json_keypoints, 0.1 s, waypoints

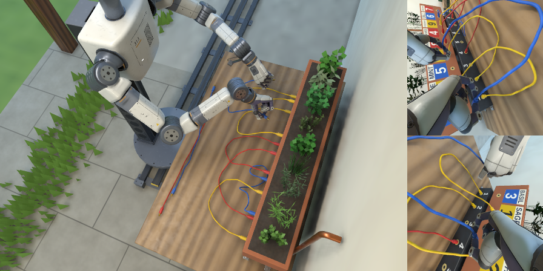R 659 -55 155, 47 -46 -75, 39 87 -29, 1, tips 16 35 105, 24 56 108, 7 45 63, -10 43 56, -22 41 51. L 631 167 120, 64 38 -66, -38 91 16, 1, tips 17 -35 106, 24 -57 108, 6 -45 63, -10 -43 56, -22 -42 51. Base. Camera 746 -736 1422, -23 37 -90, 94 32 -10
{"right": {"points": [602.3, -0.1, 244.7, 654.9, -64.4, 157.5, 663.2, -46.1, 151.5], "thumb": [16.4, 34.6, 105.4], "index": [24.3, 56.5, 108.4], "middle": [6.7, 44.8, 62.9], "ring": [-10.0, 43.0, 55.8], "little": [-21.8, 41.5, 51.0]}, "left": {"points": [553.6, 120.7, 199.3, 626.9, 176.3, 121.5, 634.8, 157.0, 118.1], "thumb": [16.7, -34.6, 105.7], "index": [24.4, -56.6, 108.0], "middle": [6.1, -44.8, 63.0], "ring": [-10.1, -42.9, 55.9], "little": [-21.9, -41.8, 51.0]}, "base": [0.0, 0.0, 0.000]}

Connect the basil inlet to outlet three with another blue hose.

{"right": {"points": [609.2, 15.4, 231.3, 675.7, -35.7, 144.8, 681.9, -16.4, 140.7], "thumb": [18.3, 43.8, 101.1], "index": [20.8, 46.0, 101.8], "middle": [6.7, 43.9, 63.1], "ring": [-9.9, 42.7, 55.9], "little": [-21.1, 40.7, 51.5]}, "left": {"points": [572.2, 135.3, 208.9, 654.0, 175.6, 130.3, 658.9, 155.7, 127.9], "thumb": [18.9, -45.0, 100.4], "index": [21.1, -46.1, 101.0], "middle": [6.1, -44.3, 63.0], "ring": [-10.6, -42.7, 55.6], "little": [-21.3, -41.1, 51.2]}, "base": [0.0, 0.1, 0.001]}
